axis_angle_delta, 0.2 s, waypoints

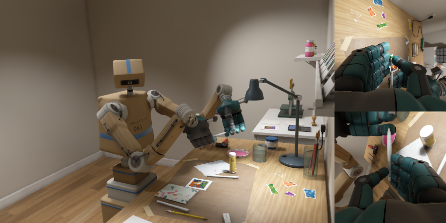R 575 -70 175, 8 74 -67, 37 -64 -67, 4, tips 0 -17 180, 43 12 184, 14 12 184, -14 12 184, -43 12 184. L 711 -20 224, 37 -65 -66, -9 -73 67, 4, tips 0 18 179, 43 -12 183, 14 -12 183, -14 -12 183, -43 -12 183. Camera 1073 -1379 622, -47 86 -20, 88 47 -6

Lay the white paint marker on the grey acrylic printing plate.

right position: -0.7 -1.6 1.2; rotation: -0.29 -0.75 0.59 5.3; gripper: 0.0; thumb: 0.0 2.6 -1.3; index: 0.0 -1.2 -0.5; middle: 0.0 -1.2 -0.5; ring: 0.0 -1.3 -0.5; little: 0.0 -1.1 -0.5
left position: 0.4 2.8 0.4; rotation: 0.01 -0.73 0.69 0.2; gripper: 0.0; thumb: 0.0 -2.4 -1.1; index: 0.0 1.2 -0.5; middle: 0.0 1.2 -0.5; ring: 0.0 1.3 -0.6; little: 0.0 1.2 -0.5
